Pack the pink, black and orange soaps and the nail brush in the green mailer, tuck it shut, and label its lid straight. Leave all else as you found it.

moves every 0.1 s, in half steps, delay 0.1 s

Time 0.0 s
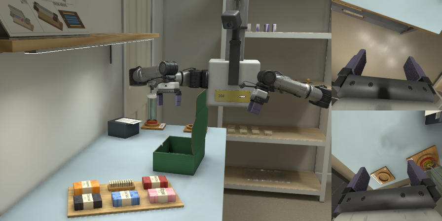C512 R505594721503599486417510554094e461569795 L607600711466593489503513599094e699583733

hold
R507472503497498505500 L518484511501502494500
R515428505492496510500 L546458530499506484500
R535408512490494512500 L565440541500510480500
R557416522490492514500 L571436541502510477500
R575440530494494511500e523454473 L569436544499510476500e535432522
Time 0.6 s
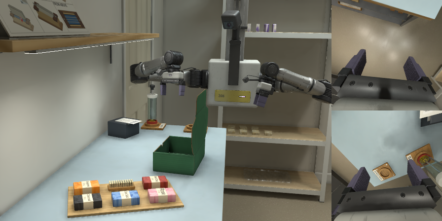C512 R513578724495598479414506550094e464561791 L620589719478597491511512599094e704574735

R589462538496496509500e526446477 L569436544499510476500e541410531
R595478541497496507500e532444474 L571436543501510475500e542400541
R600482542499496506500e538438472 L571436543501510475500e542402549
R600484542499498506500e545442467 L569436542502508477500e539408554
R598484544499498506500e553436468 L569436542502510477500e536414560
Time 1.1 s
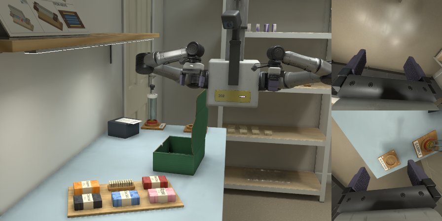C512 R538570735488596476412501547094e474546783 L639571731500600492522508597094e716549747

R598488544501496504500e557434469 L551452531502536479500e527430554
R596492547503496504500e563446466 L521478514504576487500e512464528
R594504553508494500500e564464459 L503496504506600491500e504486511
R593518560516494497500 L500500500508608490500
R590530564523494494500 L500500500508608490500e500500498
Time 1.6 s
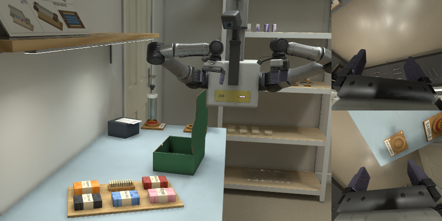C512 R565570750487597481410496543094e491533773 L645565735507599491580499560094e719540754

R584538565527494493500 L500502498508608490500e500496502
R582540566527494493500 L500500500507580493500
R582540568529492490500 L500500500504536497500
R562530549523466492500
R528514521515424495500
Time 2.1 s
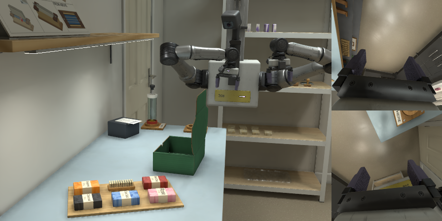C512 R586580766493600503405492529094e507535761 L645565735508599492600493507094e719540754

R505502503511398494500
R500500498509392494500
R500500498507392495500
R500500500507392495500e502520491
R500500500507392495500e500506498
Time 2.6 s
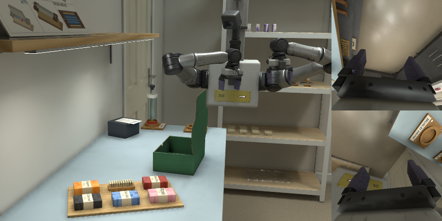C512 R587580767494600505424498435094e509546755 L645565735508599492599493507094e719540754

R500500500507392495500e500496502
R500500500506420497500
R500500500502464498500
hold
hold
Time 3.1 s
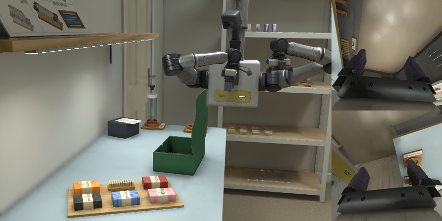C512 R587580767494600504472502404094e509547755 L645565735507599492599493507094e719540754

hold
Re506522491
Re514552479
Re520562476
Re518562478
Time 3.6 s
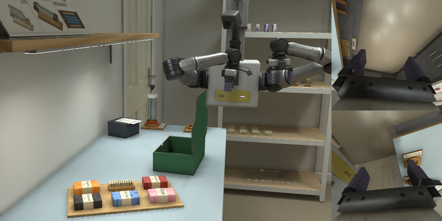C512 R587580767494600504471503404094e512556752 L645565735508599492599493507094e719540754

Re519548484
hold
hold
hold
hold
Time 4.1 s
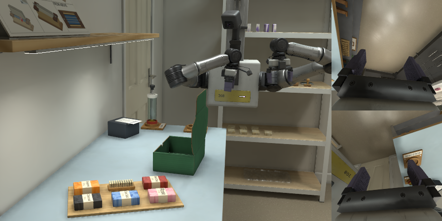C512 R586580767494600504471502404094e514562750 L645565735507599492599493507094e719540754

L500502500
Re502502498 Le502492502
hold
R500502500e498496498 Le502490500
Re498494498 Le504490497
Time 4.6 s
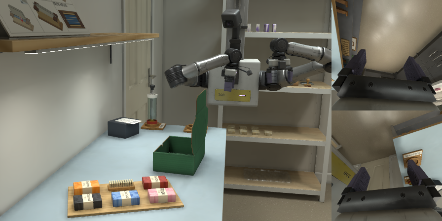C512 R587581767494600505471503404094e514562749 L645565735507599492599493507094e720539754

Re498492498 Le504486497
Re498494498 Le504488499
Re498494498 Le504486499
Re498492498 Le504484497
Re496490499 Le506482497
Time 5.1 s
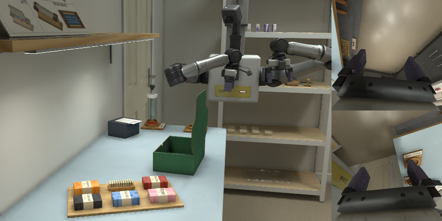C512 R586580767494600504471502404094e513560749 L645565735507599492599493507094e721535753

Re496490501 Le506480497
Re496488501 L500502500e506480497
R500502500e496490501 Le504480497
Re496492501 Le503482495
Re496490501 Le503480495
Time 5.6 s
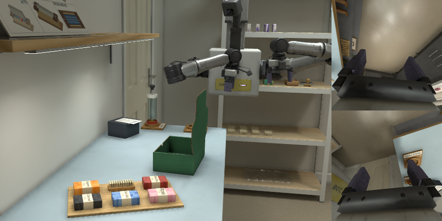C512 R586581767494600504471502404094e512557749 L645565735507599492599493507094e722529752

Re496488503 Le503478495
Re496488503 Le503478495
Re496488503 Le503476495
Re497486505 Le503476495
Re497486505 Le503476495
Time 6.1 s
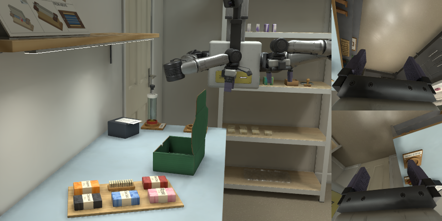C512 R586581767494600504471503404094e511553750 L645565735508599492599493507094e722523751

Re497486505 Le501476496
Re497486505 Le501478496
Re497488505 Le501480496
Re497488507 Le501480496
Re497486507 Le501478496
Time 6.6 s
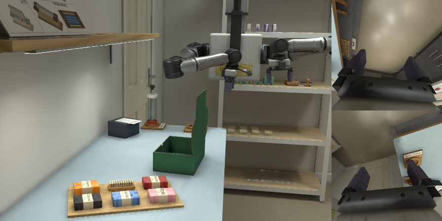C512 R587581767494600505471503404094e510550752 L645565735508599492599493507094e723517750

Re497484507 Le499478496
Re497486507 Le499482496
R500498500e497488507 Le499482496
Re497486507 Le499482496
Re497486507 L500498500e499482496
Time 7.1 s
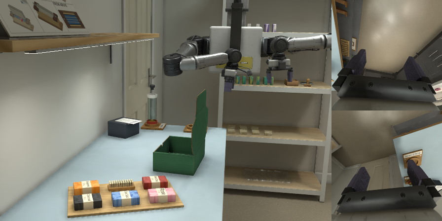C512 R586581767494600504471503404094e509546753 L645565735508599492599493507094e722512749

Re498486509 Le499482496
Re498484509 Le499478496
Re498484509 Le497480496
Re497488507 Le499486496
Re499490504 Le500488498
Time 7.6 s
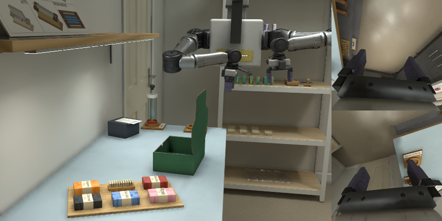C512 R586581767494600505471503404094e509542756 L645565735508599492599493508094e722507747

R500498500e499492504 Le500490498
Re498492502
L500498500
Re500496502 Le500496500
hold
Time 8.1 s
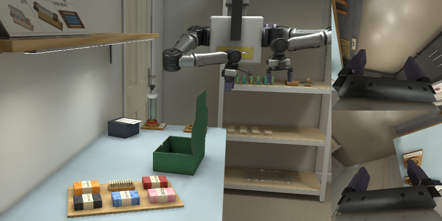C512 R586581767494600504471503404094e508541756 L645565735507599492599493507094e722505747

hold
hold
hold
hold
B501500498
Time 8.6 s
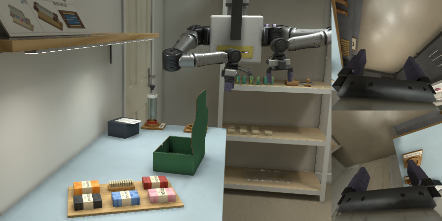C512 R586581767494600504471502404094e508541756 L645565735507599492599493507094e722505747

B503500492
B506500484
B510500477
B513500469
B516501462
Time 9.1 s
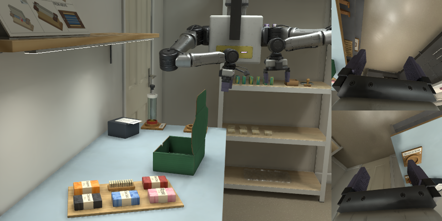C512 R581580764494600505465502406094e502540759 L637565729507599491600493501094e715505735

B519502455
B522502449
B525503442
B528505437
B531507433
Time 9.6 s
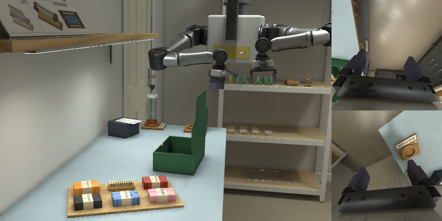C512 R565580758495600506447502416094e487540769 L613565711505599490598493480094e690505702

B533509429
B534512424
B535515421
B535517420
B535519419
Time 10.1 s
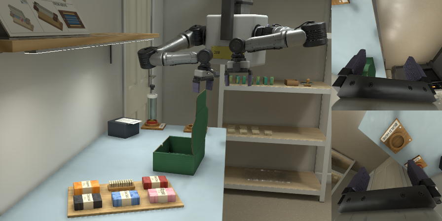C512 R545580751497600507425502434094e474540784 L578565693502599489588493453094e649505662

B534521418
B533524417
B531526418
B529527420
B526527423
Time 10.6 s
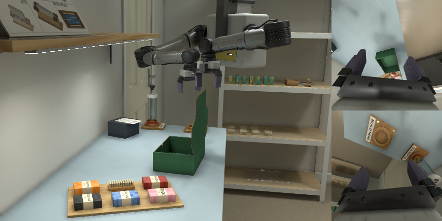C512 R529580748499600507408502461094e471540801 L542565682499599489569493428094e600505631

B522527426
B519526430
B516525433
B513524438
B511522445
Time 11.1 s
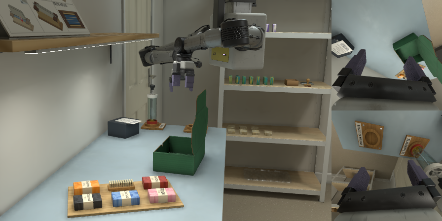C512 R520580749501600507401502486094e478540816 L516565682496599490548493413094e558505618

B509519451
B507516457
B505514464
B504511472
B503508479
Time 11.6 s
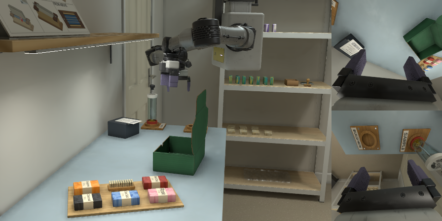C512 R517580751503600507400503502094e486540823 L503565686494599491534493406094e535505615

B501505487
B500502494
B501504499
B503511501
B505521501
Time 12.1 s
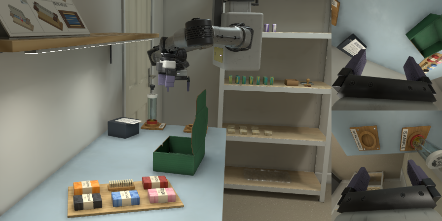C512 R517580750503600507400502504094e487540823 L500565685494599491532493405094e531505613

B508530500
B510538500
B511545500
B513551500
B514557500
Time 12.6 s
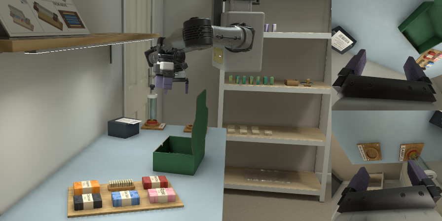C512 R513580727503600507400503504094e484540801 L497565663494599491532493405094e527505591

B515561500
B517564500
B517565500
B516567500
B516566500
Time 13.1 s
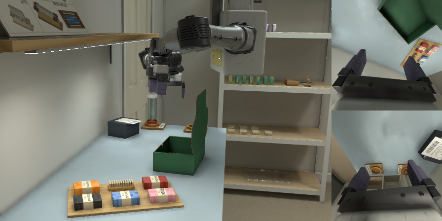C512 R507580691503600507400502504094e478540765 L491565627494599491532493405094e522505555

B517564500
B516561500
B514557500
B513552500
B512545500
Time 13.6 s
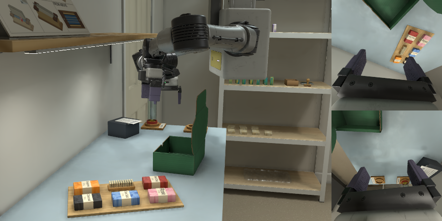C512 R502580658503600507400503504094e472540731 L485565593494599491532493405094e516505522

B510538500
B507531500
B505522500
B504513500
hold
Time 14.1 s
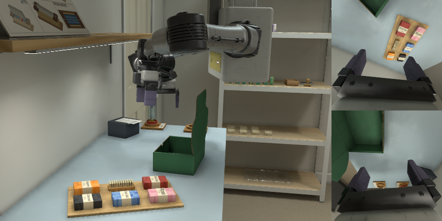C512 R499580642503600507400502504094e470540716 L483565578494599491532493405094e513505507

hold
R499502506498500500500 L505504507500502498460 B500500500
R486514521490496500500 L519518537500508492460
R475528539480494502500 L538532570503516485460
R470536555476492503500 L547542589505520483460
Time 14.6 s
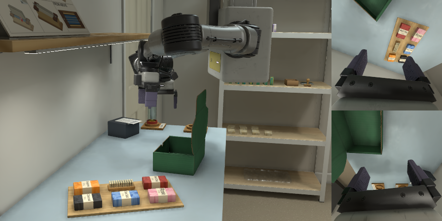C512 R496584647502600499400502502094e472542726 L487569585499600492525492404080e507507511

R470536555474492501500 L547542589503520483467
R469534551474492501500 L545540587503520483500e429528575
R469532553474494503500 L547540587505520483500
R470530555474496503500 L549540584504520481500
R470528559474496503500 L549540586503520481500
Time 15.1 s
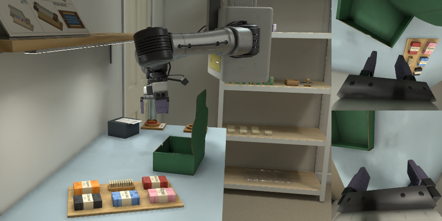C512 R488593661501597475400500495094e488543754 L500580609515599494505493400047e488517533

R473518562474502503500 L545540587503522483500
R477506563478508500500 L545540585505522483500
R482498565480512500500 L547540585504520481500
R483490562482516499500 L546538583503518481500
R487484560485520499500 L546538583503518483500e486546596
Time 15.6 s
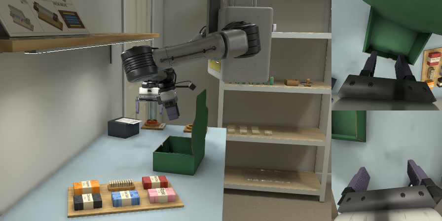C512 R482594679498590456400499503094e508536775 L513591633530595492485497401047e479532559

R492480552487520498500 L541534576503518485500
R496486533492514500500 L525522548504512491500
R498494513 L512510518
hold
L498500498500500500500
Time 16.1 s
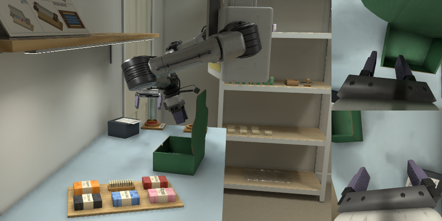C512 R480591686493587451401500513094e516532782 L519596644536593491476500403047e478538572

hold
hold
hold
L502532502500502500500
L505564505
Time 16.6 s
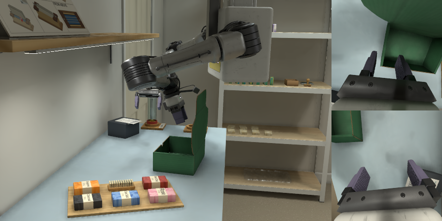C512 R480591686493587451401500513094e516532782 L519599644536593491475500403047e478539572

L507576507500502500500
L503574506500502500500
L502562502500502500500
L502548502500502500461
L500530500
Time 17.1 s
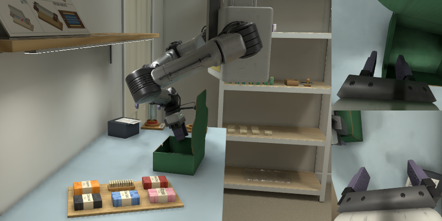C512 R480591686493587451401500513094e516532782 L520617645536593490473500404047e482550575

L500516500
hold
hold
hold
hold
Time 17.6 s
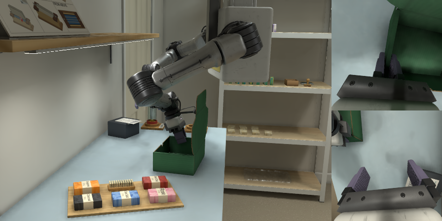C512 R480591686493587451401500513094e516532782 L520619645536593490473500404010e483551575

L500500500500500500497
hold
hold
L478498502500484500500
L456498502500468500500
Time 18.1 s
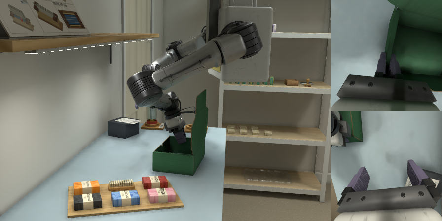C512 R480591686493587451401500513094e516532782 L518619645537593491478500403009e483551574

L447498500500462500500
L449500500500462500500
L451500497500464500500
L450500495500464500500
L449500491500462500500
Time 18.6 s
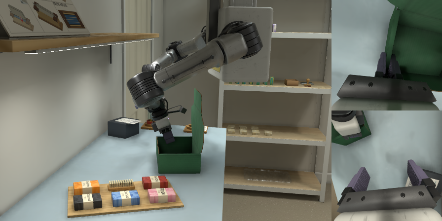C512 R480591686493587451401500513094e516532782 L504619645537593505513500401009e484550565

L453500489500462500500
L453500487500462500500
L454500484500464500500
L456500482500464500500
L457500480500462500500
